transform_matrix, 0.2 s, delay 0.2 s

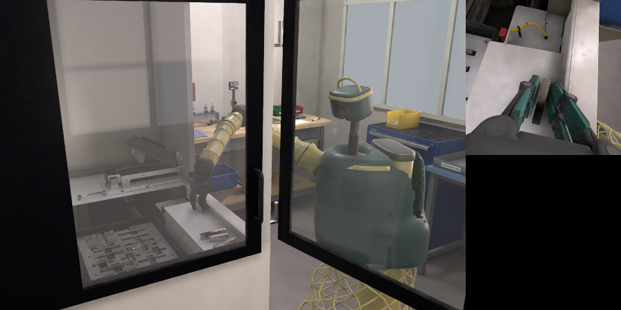R 727 -126 181, 15 -44 -88, -96 -29 -1, 26. Base. Camera 750 1699 961, -10 -95 -29, -99 11 -1
matrix: 0.249 -0.957 0.146 0.727 -0.848 -0.288 -0.444 -0.126 0.468 -0.013 -0.884 0.181; gripper: 0.026
base: 0.000 0.000 0.000

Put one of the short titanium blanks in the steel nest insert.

matrix: 0.250 -0.957 0.145 0.727 -0.848 -0.289 -0.444 -0.126 0.467 -0.012 -0.884 0.179; gripper: 0.000
